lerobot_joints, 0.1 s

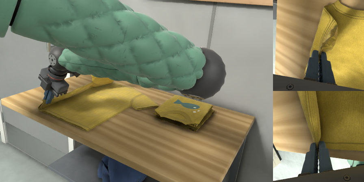R joints 65 29 -95 117 62 -57 90, 554 124 867, 0 47 -88, 0 -88 -47, 5. L joints 98 14 -125 80 91 -84 65, 861 83 939, -1 48 -88, 1 -88 -48, 3. Torso joints 782. Base. Camera -14 -658 1283, 78 51 -37, 56 -82 5
{"right_j1.pos": 64.6, "right_j2.pos": 28.7, "right_j3.pos": -95.2, "right_j4.pos": 116.8, "right_j5.pos": 61.7, "right_j6.pos": -57.0, "right_j7.pos": 90.1, "right_grip.pos": 4, "left_j1.pos": 97.6, "left_j2.pos": 13.5, "left_j3.pos": -125.3, "left_j4.pos": 79.9, "left_j5.pos": 90.9, "left_j6.pos": -84.1, "left_j7.pos": 65.0, "left_grip.pos": 3, "t1.pos": 782.4, "forward.pos": 0.0, "left.pos": 0.0, "turn_left.pos": 0.0}

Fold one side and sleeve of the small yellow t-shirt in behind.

{"right_j1.pos": 62.7, "right_j2.pos": 32.1, "right_j3.pos": -94.6, "right_j4.pos": 117.7, "right_j5.pos": 61.7, "right_j6.pos": -49.9, "right_j7.pos": 87.1, "right_grip.pos": 5, "left_j1.pos": 95.2, "left_j2.pos": 8.4, "left_j3.pos": -125.5, "left_j4.pos": 75.6, "left_j5.pos": 89.1, "left_j6.pos": -89.2, "left_j7.pos": 66.3, "left_grip.pos": 4, "t1.pos": 779.9, "forward.pos": 0.0, "left.pos": 0.0, "turn_left.pos": 0.0}
